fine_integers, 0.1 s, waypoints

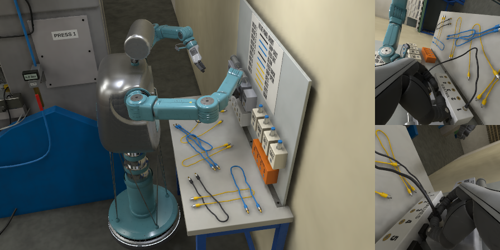R 565 -2 207, 38 5 -92, -13 99 0, 1, tips 19 35 106, 18 57 108, 6 45 63. L 428 197 267, 50 0 -86, 0 100 0, 12, tips 17 -28 106, 17 -67 108, 6 -43 74. Base. Camera 103 -1547 1245, 10 79 -61, 99 -14 -2
56462,-155,20675,-1792,27413,407,128,1939,3469,10598,1847,5724,10763,637,4471,6287,42757,19738,26652,3,26152,-10,1200,1706,-2790,10607,1735,-6654,10809,639,-4326,7404,0,0,0

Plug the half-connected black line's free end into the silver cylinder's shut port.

57789,-754,20675,-1719,27372,389,0,1932,5091,9798,2243,4004,9561,638,4474,6279,42974,19705,26536,17,26192,-18,1254,1697,-2769,10608,1755,-6660,10814,638,-4377,7337,4,-11,0
